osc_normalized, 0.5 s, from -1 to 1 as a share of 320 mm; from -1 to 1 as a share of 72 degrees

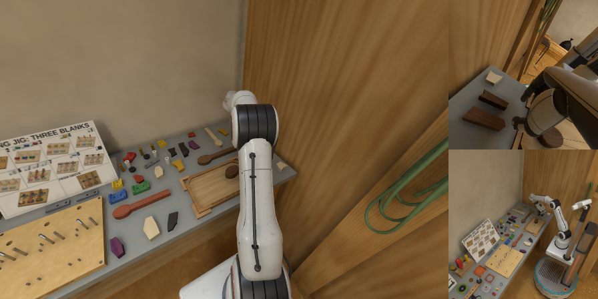R 497 -327 66, 1 -11 -99, -100 -5 0, 25, tips 21 34 177, 22 98 178, 9 62 105, -14 57 93, -30 56 84. Base. Camera 16 115 672, 66 -36 -66, -48 -88 0

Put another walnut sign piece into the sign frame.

[-0.014, -0.201, -0.047, -0.052, -0.009, 0.060, 0.78, 0.004, 0.020, -0.005, 0.006, -0.018, -0.004, 0.001, -0.001, -0.009, 0.000, 0.000, -0.010, 0.001, 0.000, -0.007, 0.000, 0.000, 0.000]
